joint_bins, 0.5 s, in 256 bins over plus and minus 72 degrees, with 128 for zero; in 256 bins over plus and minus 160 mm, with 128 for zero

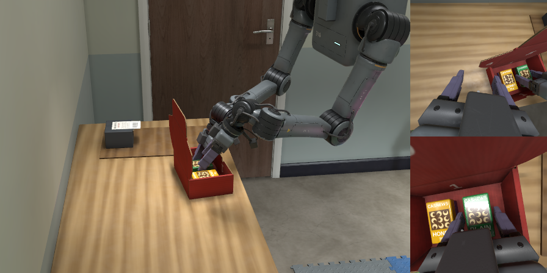R joints 16 5 -39 82 7 -71 33, 537 -47 45, 42 0 -91, -1 -100 0, 69. L joints 17 -5 15 97 -66 -75 27, 584 182 189, 53 -26 -81, -44 -90 0, 66. Torso joints 554. Base. Camera 1010 1579 948, -26 -87 -42, -96 29 1

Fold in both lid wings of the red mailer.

126 130 133 151 125 110 123 186 128 128 128 128 128 128 128 180 128 128 128 128
